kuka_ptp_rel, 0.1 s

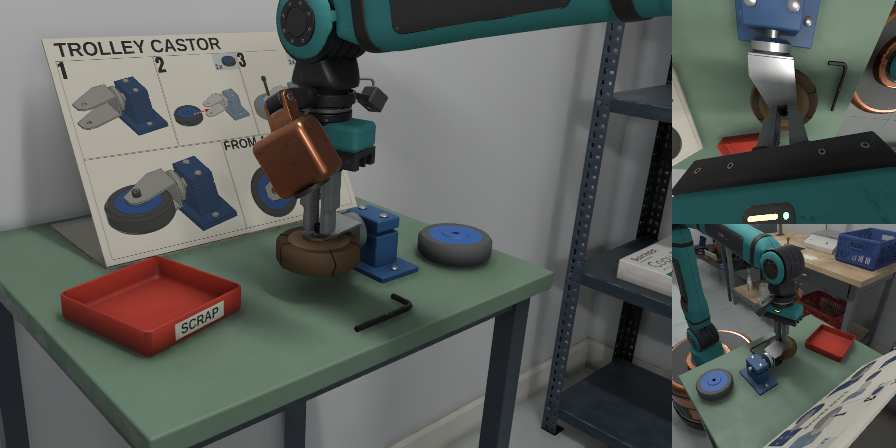R joints -32 -1 103 0 77 -102, 554 311 939, 1 0 -100, -72 -69 0, 12. Camera -197 516 1216, 90 -27 -34, -27 -96 4

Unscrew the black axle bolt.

PTP_REL {A1 0.11, A2 -0.16, A3 0.17, A4 0.27, A5 -0.41, A6 -12.14}
GRIP(0.0)
